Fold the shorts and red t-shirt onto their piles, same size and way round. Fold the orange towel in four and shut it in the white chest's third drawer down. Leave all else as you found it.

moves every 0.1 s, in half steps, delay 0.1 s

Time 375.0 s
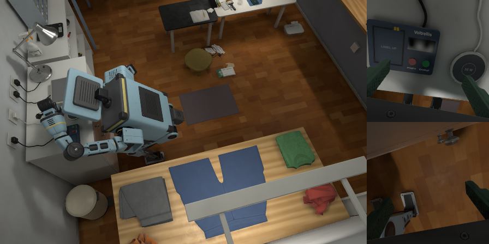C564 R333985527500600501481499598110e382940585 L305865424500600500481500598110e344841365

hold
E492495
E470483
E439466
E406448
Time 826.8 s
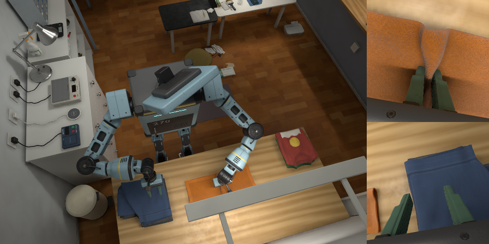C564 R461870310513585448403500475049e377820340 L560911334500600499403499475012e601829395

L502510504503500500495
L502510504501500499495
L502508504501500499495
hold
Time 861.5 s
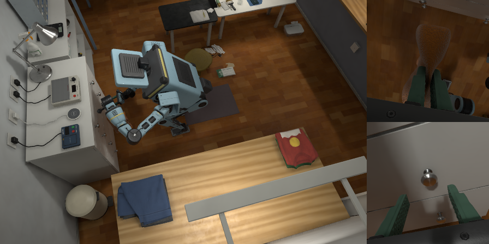C564 R328999544412542478475500597060e402967627 L370923466500600500475500597009e417889408

R480508499
R477510500500502498497
R474512497
R472514497498500500496
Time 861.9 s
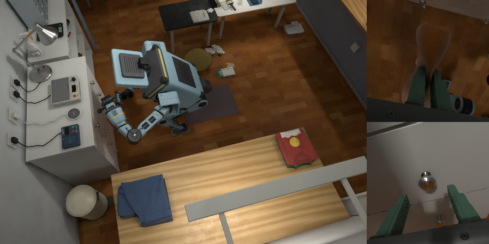C564 R324999544412542478476500597057e401967625 L370923466500600500475500597009e417889408

R472514495
R472512495500500500500
R473512493e482496483
R473512493
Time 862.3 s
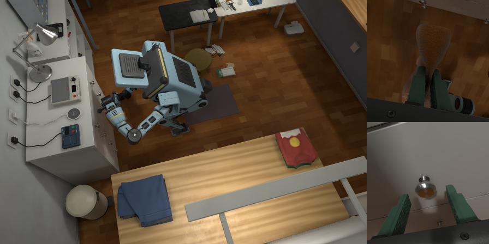C564 R318999543412542478476500597055e399967621 L370923466500600500475500597009e417889408

R475512494
R479512495500500500497
R481510495
R484508496
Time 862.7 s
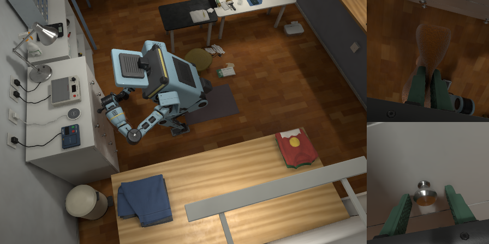C564 R312999542412542478476500597052e396967618 L370923466500600500475500597009e417889408

R490504498
hold
hold
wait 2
R500500500500500500460
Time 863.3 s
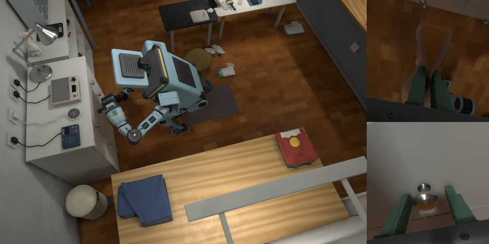C564 R311999541412542478476500597052e395967616 L370923466500600500475500597009e417889408

R500500500500500500460
R500500500500500500460
R499500506500500500466
hold
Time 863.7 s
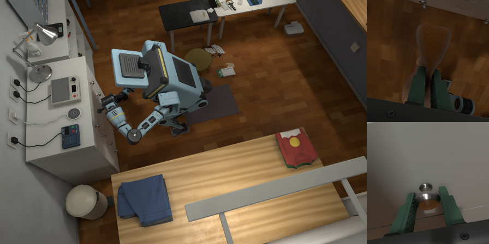C564 R311999541412542478476500597034e395967616 L370923466500600500475500597009e417889408

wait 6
R500500506
R504500507
R508500508
R514500510500502500500
R520500509
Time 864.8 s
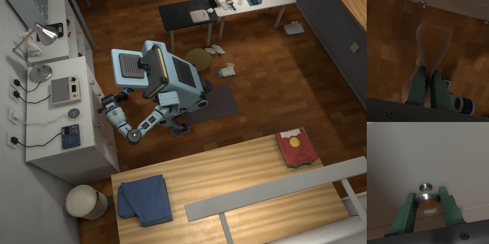C564 R311999541412542478476500597034e395967616 L370923466500600500475500597009e417889408

R524500510
R528500511
R530500512
R530500512
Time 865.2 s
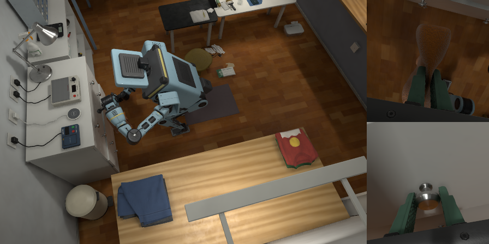C564 R314999542412542478475500597034e397968618 L370923466500600500475500597009e417889408

R530500512
R528500511
R528500511
R528500511
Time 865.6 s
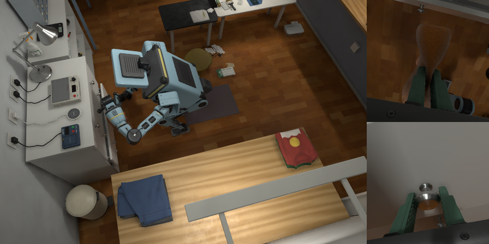C564 R320999543412542478475500597034e401968621 L370923466500600500475500597009e417889408

R530500512
R530500512
R531500510
R531500510
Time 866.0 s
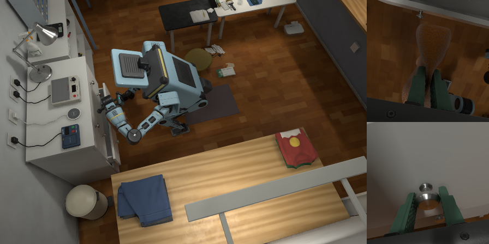C564 R326999545412542478475500597034e404969624 L370923466500600500475500597009e417889408

R531500510
R531500510
R531500510
R531500510
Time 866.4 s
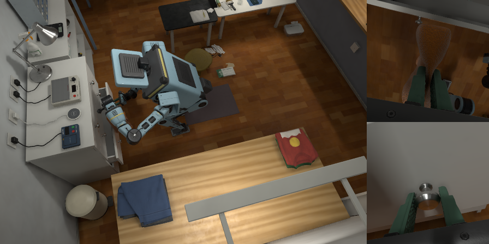C564 R332999546412542478475500597034e408969626 L370923466500600500475500597009e417889408

R531500510
R531500510
R531500508
R531500508
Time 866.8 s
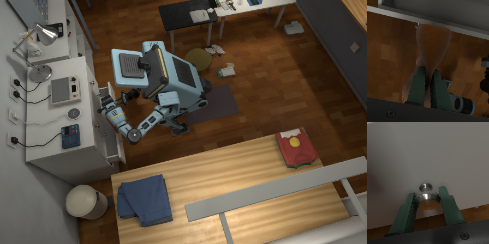C564 R338999548412542477475500597034e411970629 L370923466500600500475500597009e417889408

R531500508
R533500508
R533500508
R533500508
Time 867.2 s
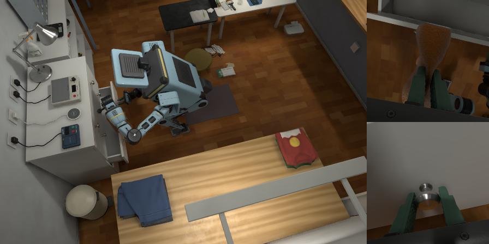C564 R343999549412542477475500597034e415970631 L370923466500600500475500597009e417889408

R531500508
R530500505
R524500504
R520500503
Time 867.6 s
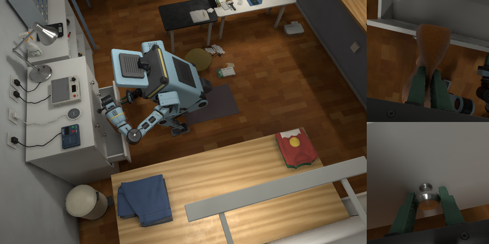C564 R349999551412542477475500597034e418970633 L370923466500600500475500597009e417889408

R516500502
R512500501
hold
hold
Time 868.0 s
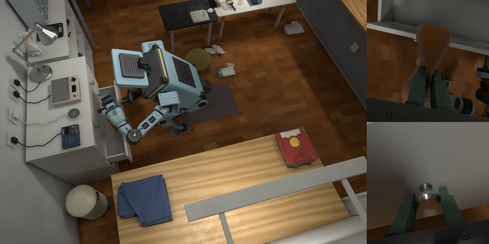C564 R351999551412542477475500597034e420970634 L370923466500600500475500597009e417889408

R508500500
R512500501
R516500502
R516500502
R516500502
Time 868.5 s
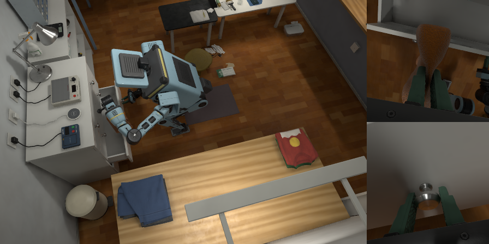C564 R352999551412542477475500597034e420970634 L370923466500600500475500597009e417889408

R518500502500502498500
R518500502
R518500502
R518500502
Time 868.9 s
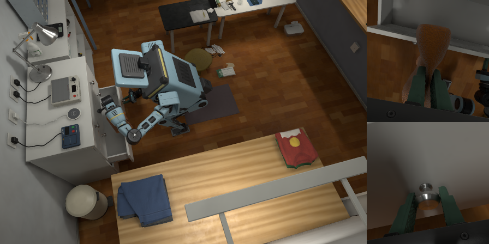C564 R355999552412542477475500597034e422970635 L370923466500600500475500597009e417889408

R518500502
R518500502
R518500502
R518500502
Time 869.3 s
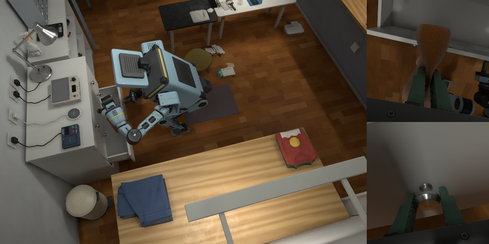C564 R357999553412542477475500597034e423969636 L370923466500600500475500597009e417889408

R516500502
R516500502
R518500502
R520500503
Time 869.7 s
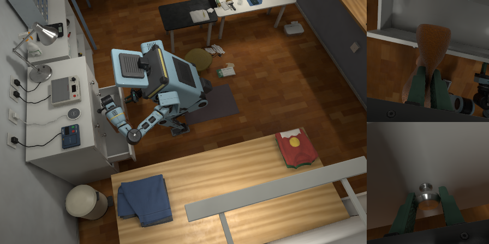C564 R359999553412542477475500597034e425969637 L370923466500600500475500597009e417889408

R518500502e503498505
R516500502
R516500502
R518500502
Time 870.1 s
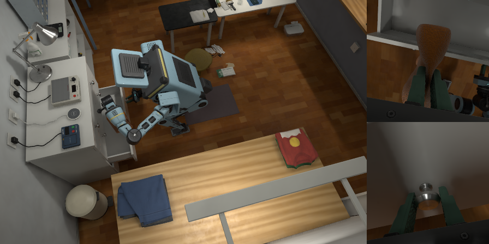C564 R362999554412542477475500597034e425969638 L370923466500600500475500597009e417889408

R518500502
R518500502
R518500502
R518500502
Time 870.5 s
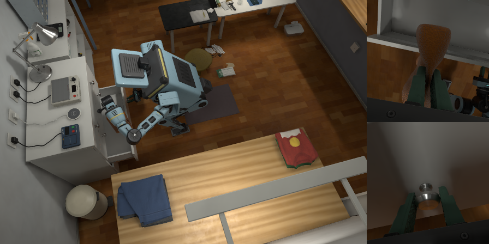C564 R364999555412542477475500597034e426969638 L370923466500600500475500597009e417889408

R518500502
R518500502
R518500502
R518500502
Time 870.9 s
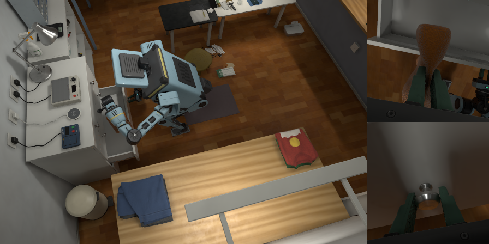C564 R367999555412542477475500597034e428968639 L370923466500600500475500597009e417889408

R518500502
R518500502
R518500502
R516500502
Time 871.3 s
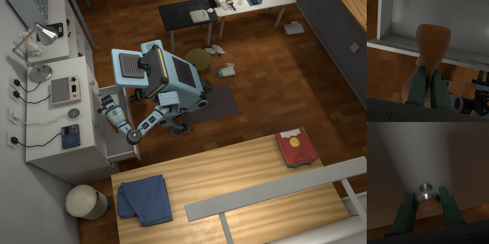C564 R369999556412542477475500597034e429968640 L370923466500600500475500597009e417889408

R516500502
R518500502
R520500503
R518500502
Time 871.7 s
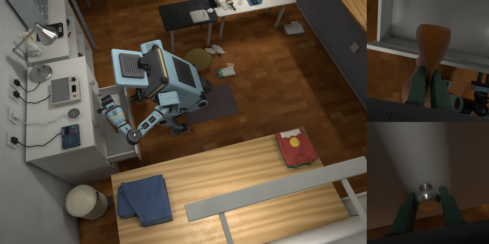C564 R371999557412542477475500597034e431968641 L370923466500600500475500597009e417889408

R518500502
R516500502
hold
hold
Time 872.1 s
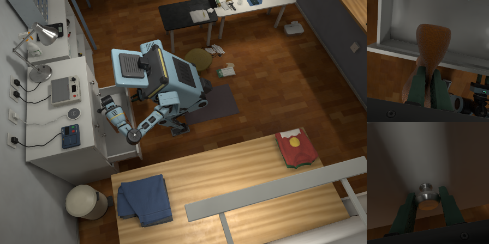C564 R374999557412542477475500597034e432967641 L370923466500600500475500597009e417889408

hold
L492500506
L486500513e486488513
L481502518e486478515
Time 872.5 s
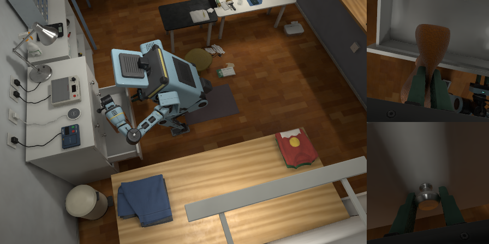C564 R374999557412542477475500597034e432967641 L369923467500600500475500597009e416889409

L481500520e483484516
L478502521e479494519
L478502523e479498519
L477504525e478496521
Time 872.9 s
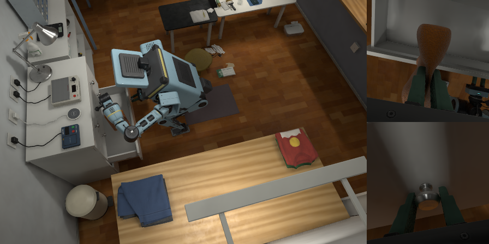C564 R374999557412542477475500597034e432967641 L365924471500600500475500597009e413887412

L477504525
L477506527498502501500
L480506530
L481506532500504500500
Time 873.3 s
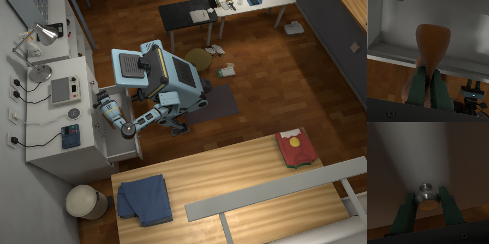C564 R374999557412542477475500597034e432967641 L360925477500600499475501597009e408886417

L483506535
L484508537502502500500
L484510539
L484512539
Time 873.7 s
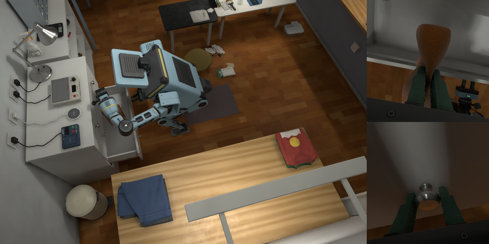C564 R374999557412542477475500597034e432967641 L356926485500600500476500597009e402887423

L483514541502502500500
L485516542
L485518544502502500500
L485518544503502503500e482502531
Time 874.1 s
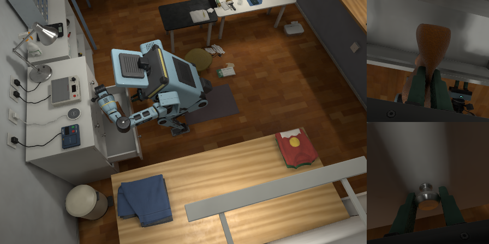C564 R374999557412542477475500597034e432967641 L353930494500600501476499597009e397888430

L485518544
L487516544
L489518545502500500500
L489518545504500501500
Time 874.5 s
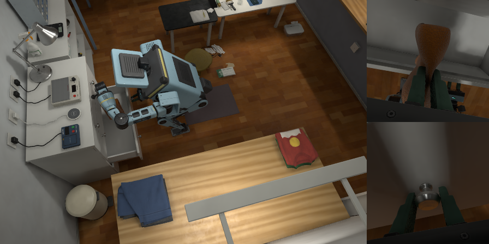C564 R374999557412542477475500597034e432967641 L350934503499600502476497597009e393889437

L489520543504502501500
L489520545
L489520545504502501500
L489520543
